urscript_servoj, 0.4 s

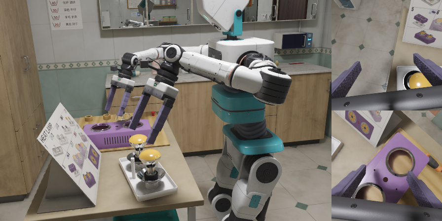R joints 89 41 -89 91 -100 67 18, 600 -153 175, 37 21 -90, 57 -82 4, 100. L joints 93 77 -78 118 -109 88 60, 491 402 269, 47 18 -86, 35 -94 0, 128. Torso joints 387. Base. Camera 519 1317 625, -11 -95 -30, -99 13 -4
servoj([1.5574, 0.7072, -1.5612, 1.5944, -1.7536, 1.1608, 0.3094]) # right
rq_move(56) # right
servoj([1.6297, 1.3402, -1.3597, 2.0631, -1.8987, 1.5426, 1.0504]) # left
rq_move(0) # left
set_torso([0.387])
set_base([0.000, 0.000, 0.0000])

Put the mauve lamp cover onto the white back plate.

servoj([1.5381, 0.6998, -1.5374, 1.4843, -1.6091, 1.1922, -0.1122]) # right
set_base([0.000, 0.000, 0.0003])
